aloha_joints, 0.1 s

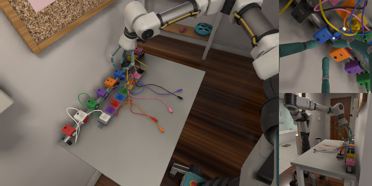R joints 120 57 -116 111 85 -65 -55, 679 -286 139, 36 6 -93, -32 94 -7, 35, tips 0 -24 200, 21 12 200, -21 12 200. Torso joints 278. Base. Camera 277 201 681, 32 -53 -79, -88 -47 -4
[2.086, 0.992, -2.019, 1.932, 1.476, -1.135, -0.955, 0.20, 0.000, -0.024, 0.200, 0.021, 0.012, 0.200, -0.021, 0.012, 0.200, 0.278, 0.000, 0.000, 0.000]

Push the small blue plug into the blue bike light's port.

[2.092, 0.992, -2.024, 1.953, 1.453, -1.139, -1.129, 0.20, 0.000, -0.024, 0.200, 0.021, 0.012, 0.200, -0.021, 0.012, 0.200, 0.277, 0.000, 0.000, 0.000]
